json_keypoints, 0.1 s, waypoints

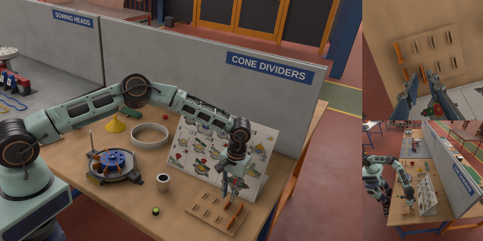R 497 -461 931, 0 0 -100, 0 100 0, 23. Base. Camera -275 -724 1714, 72 46 -52, 56 -83 5
{"arm": {"points": [497.0, -460.4, 1051.4, 496.6, -482.4, 931.5, 496.7, -439.4, 931.4]}, "base": [0.0, 0.0, 0.000]}

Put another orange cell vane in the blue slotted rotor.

{"arm": {"points": [496.5, -460.4, 1028.7, 496.6, -482.4, 908.8, 496.2, -439.4, 908.6]}, "base": [-0.2, -0.1, 0.000]}
